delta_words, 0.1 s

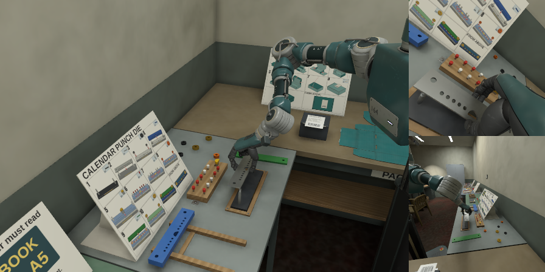R 134 735 1084, 0 100 -1, -93 0 36, 39, tips 15 19 124, 24 73 125, 7 73 125, -10 43 56, -22 42 51. Base. Camera 1632, 0 49 87, 100 0 0

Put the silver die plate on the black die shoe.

R right 15 down 6 near 6 tipaway 0 close 15t502520496i499489498m499491497r500500500l501499501 B500500500
